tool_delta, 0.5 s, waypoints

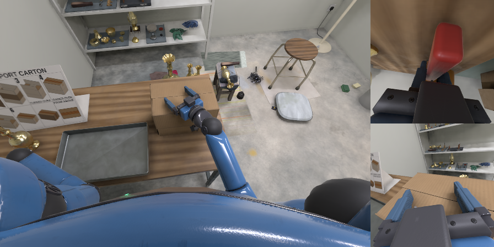R -35 580 446, -58 20 79, 81 0 59, 94. L -748 778 159, -64 77 -9, 14 0 -99, 26. Base. Head 0 62. Camera 806, 0 88 47, 100 0 0

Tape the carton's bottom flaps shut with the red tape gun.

R495500500500499500500 L460500452500500500474 B500500500
